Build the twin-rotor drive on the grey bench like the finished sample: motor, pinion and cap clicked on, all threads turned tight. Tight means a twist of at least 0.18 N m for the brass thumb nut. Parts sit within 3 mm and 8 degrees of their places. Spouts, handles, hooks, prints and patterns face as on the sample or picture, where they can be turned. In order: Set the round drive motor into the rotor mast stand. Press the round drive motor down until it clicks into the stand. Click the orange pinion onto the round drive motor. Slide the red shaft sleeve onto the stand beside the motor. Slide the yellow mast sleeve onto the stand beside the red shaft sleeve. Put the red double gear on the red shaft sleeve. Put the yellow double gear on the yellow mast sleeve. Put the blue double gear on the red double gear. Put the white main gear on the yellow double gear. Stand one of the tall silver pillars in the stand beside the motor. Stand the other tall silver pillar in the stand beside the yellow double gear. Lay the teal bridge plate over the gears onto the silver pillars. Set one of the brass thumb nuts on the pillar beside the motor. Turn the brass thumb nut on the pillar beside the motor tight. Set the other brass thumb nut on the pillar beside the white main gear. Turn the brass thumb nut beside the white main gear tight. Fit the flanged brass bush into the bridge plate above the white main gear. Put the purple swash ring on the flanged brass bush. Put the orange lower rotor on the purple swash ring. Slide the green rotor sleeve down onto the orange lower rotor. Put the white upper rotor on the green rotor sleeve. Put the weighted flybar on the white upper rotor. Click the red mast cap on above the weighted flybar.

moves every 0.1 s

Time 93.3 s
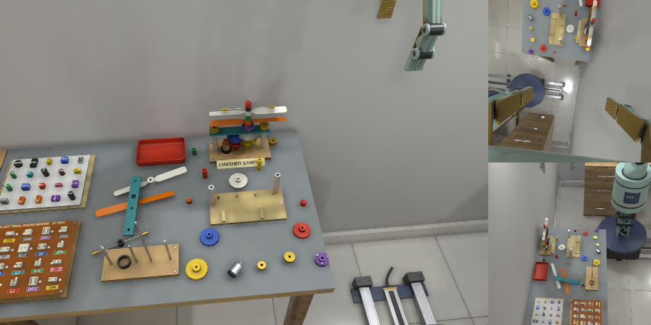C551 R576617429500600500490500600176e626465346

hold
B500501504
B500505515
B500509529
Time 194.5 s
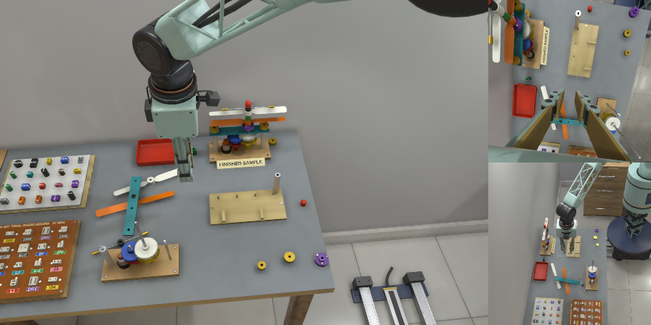C551 R465680394499600500511500401029e546529340

R551500515
R553499509
R554499506
R554500504
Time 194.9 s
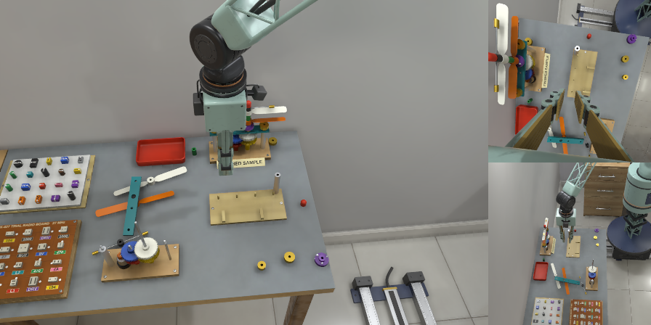C551 R488680398498600500511500401029e558518344

R554500503
R554501502
R552503503
R542507503
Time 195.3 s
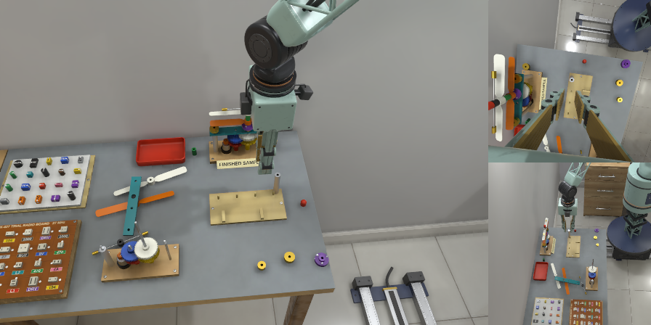C551 R511681400498600500511501401029e570509347

R531509502
R518509501
R508507500
R501504500
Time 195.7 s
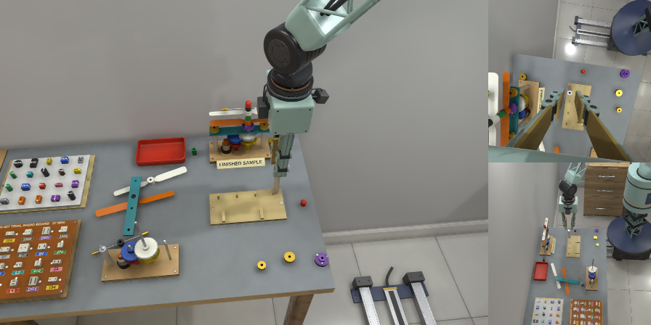C551 R518685401499600500511500401029e573508350

hold
hold
hold
R500506499
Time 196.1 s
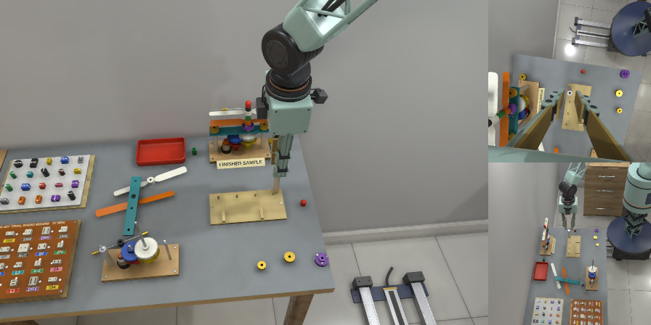C551 R518685401500600500511500401029e573509350

R500512499
R500519500
R500522501
R500521500
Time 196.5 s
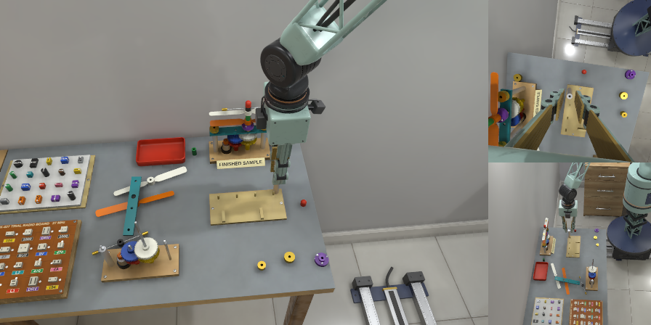C551 R518693401500600500511500401029e570513352

R500516500
R500509500
R500506500
hold
